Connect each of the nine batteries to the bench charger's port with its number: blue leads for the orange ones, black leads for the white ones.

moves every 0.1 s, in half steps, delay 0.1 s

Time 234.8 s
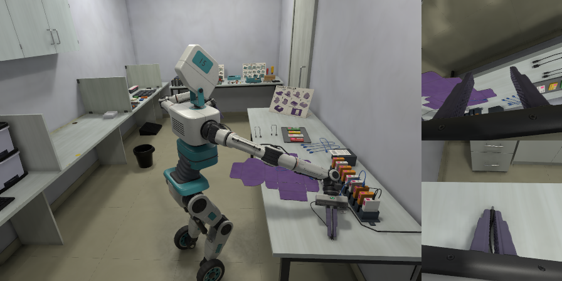C524 R619716454483571432403500525009e561640503 L508668718553582477541500591070e400627719

R500460500502496503500
R501444502504490507500
R505438504507478512500
R507436508509466520500
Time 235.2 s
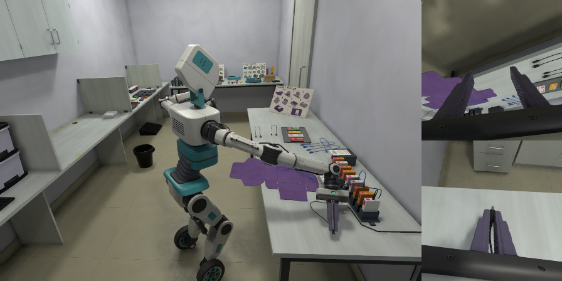C524 R619707454484572433402496519008e559636499 L508668718553582477541500591070e400627719

R509440511512450530500
R511444512515438535500
R511446512514434536500
R512448514511432535500
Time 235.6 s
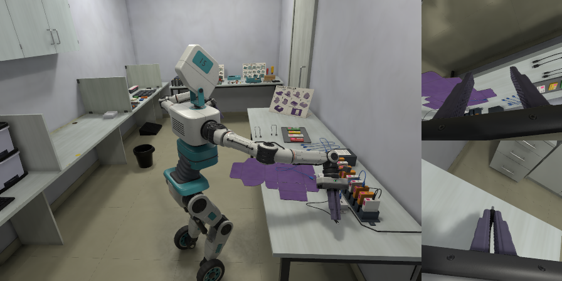C524 R621693457494576436406474477008e552630491 L508668718553582477541500591070e400627719

R512450514509430536500
R512450514508430534500
R513450515505428534500
R514450517503426533500
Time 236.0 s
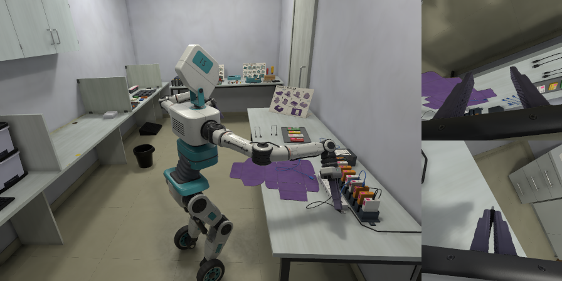C524 R624682460507581442440456433009e546627486 L508668718553582477541500591070e400627719

R518458524501426530500
R524466530498426529500
R528476537495426528500
R532482544493426527500
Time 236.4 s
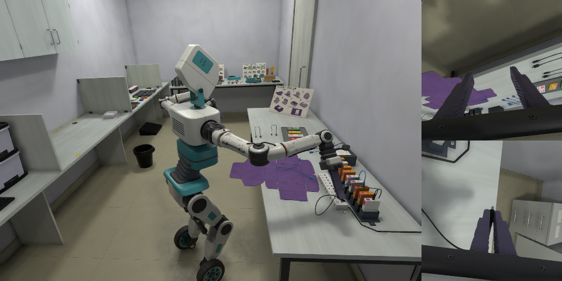C524 R628673465519584449497448415009e543627484 L508668718553582477541500591070e400627719

R534484547491424524500
R533486550490424522500
R533488550487424521500
R535486549483426519500
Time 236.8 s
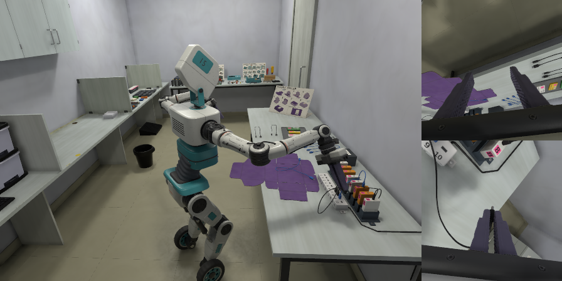C524 R636670476531585457552447433009e543626484 L508668718553582477541500591070e400627719

R535486549482426517500
R532486548479424516500
R532486548477424516500
R533486550475426512500
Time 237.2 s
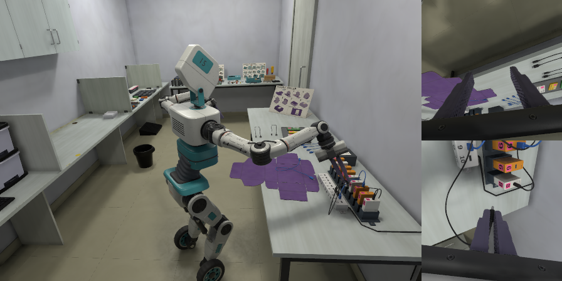C524 R643667487543584466584449482009e545626485 L508668718553582477541500591070e400627719

R533486550474426510500
R532484548471426510500
R534484547469428506500
R535486549468428504500e508492507 Le501500502
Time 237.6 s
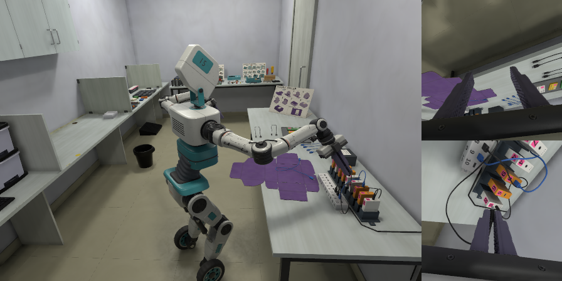C524 R651663499554581476579460547009e547626487 L508668718553582477541500591070e400627719

R537490548465428504500
R539490544463430500500
R543496542462432499500
R548496544463434496500
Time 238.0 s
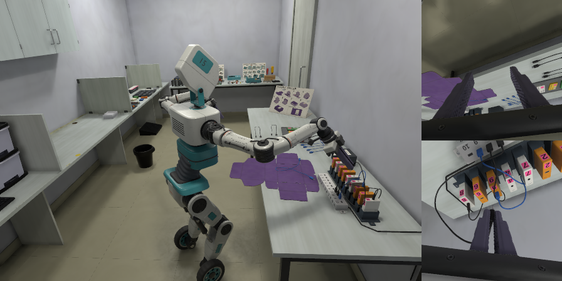C524 R659661508562577485548477585009e549625488 L508668718553582477541500591070e400627719

R553500548467444496500
R557504555473458497500
R557520559483474498500
R551540561492486498500
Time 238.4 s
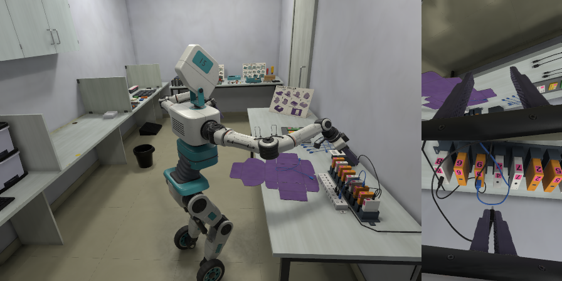C524 R671662520568573494512498599009e555625494 L508668718553582477540500591070e400627719

R535556554e532504539
R519562545
R508550530
R503536517
